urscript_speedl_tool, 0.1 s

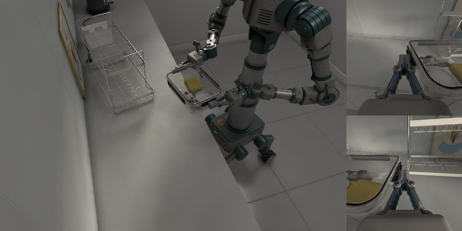R 25 838 1052, -80 8 -60, -60 0 80, 0. L 170 838 799, -93 6 -37, -37 0 93, 0. Base. Camera 1778, 0 75 66, 100 0 0

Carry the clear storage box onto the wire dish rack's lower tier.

speedl(in_tool([0.000, 0.000, 0.000, 0.00, 0.00, 0.00]), a=5) # right
rq_move(255) # right
speedl(in_tool([0.000, 0.000, 0.000, 0.00, 0.00, 0.00]), a=5) # left
rq_move(255) # left
set_base([-0.013, -0.009, 0.00])
